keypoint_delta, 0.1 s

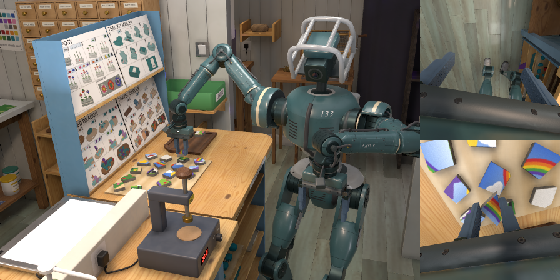R -168 804 1775, 0 100 0, -91 0 42, 30. L 281 676 1045, 0 100 0, -82 0 57, 110. Base. Camera 886, -2 39 92, 100 5 0

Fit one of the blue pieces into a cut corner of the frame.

R498499560494500498507500503 L500500500500499500500499500 B500500500
